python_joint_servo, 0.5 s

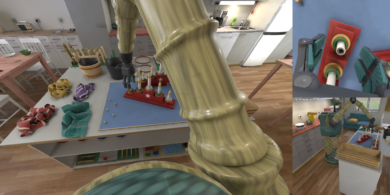R joints 142 -11 -1 96 13 -47 125, 787 -137 127, 0 0 -100, 79 -62 0, 73. Torso joints 559. Base. Head -20 43. Camera 128 -29 593, 69 -25 -68, -34 -94 0
arm.servo_j([2.472, -0.192, -0.024, 1.671, 0.230, -0.812, 2.177])
arm.gripper.move(0.073)
torso.move(0.559)
base.move(0.000, 0.000, 0.000)
head.move(-0.351, 0.750)

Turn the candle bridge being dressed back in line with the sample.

arm.servo_j([2.381, -0.190, -0.020, 1.685, 0.237, -0.704, 2.172])
